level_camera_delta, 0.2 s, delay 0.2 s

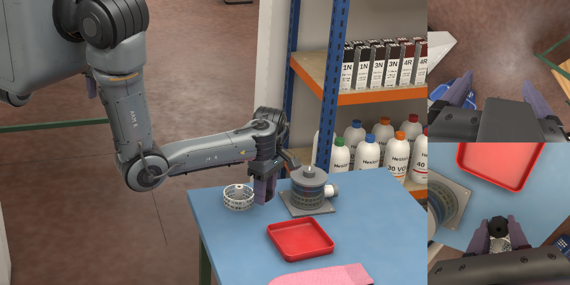R 144 905 1358, 0 100 -1, -61 -1 -79, 34. L -328 866 1831, 0 100 0, 79 0 -61, 94. Base. Camera 975, 1 49 87, 100 -2 0

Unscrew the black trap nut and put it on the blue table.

R498554498501531499466 L501500500500500500500 B500500500
